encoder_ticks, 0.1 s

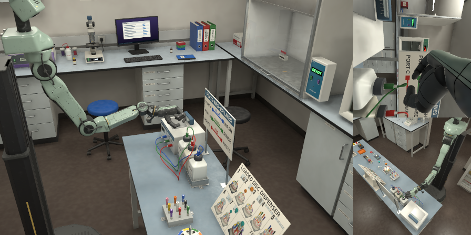R joints -10 19 83 -55 -38 -2, 802 -22 257, 50 -73 -48, 87 38 33, 9, tips 23 36 129, 23 76 130, 8 52 90, -13 49 80. Torso joints 825. Base. Camera 242 -1668 1208, 27 85 -46, 95 -30 1
1936,2262,2996,1426,1614,2026,9,23,36,129,23,76,130,8,52,90,-13,49,80,825,0,0,2048

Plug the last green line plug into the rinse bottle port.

1955,2258,3078,1607,1563,1898,9,22,36,129,24,76,131,8,52,90,-13,48,79,825,0,0,2048
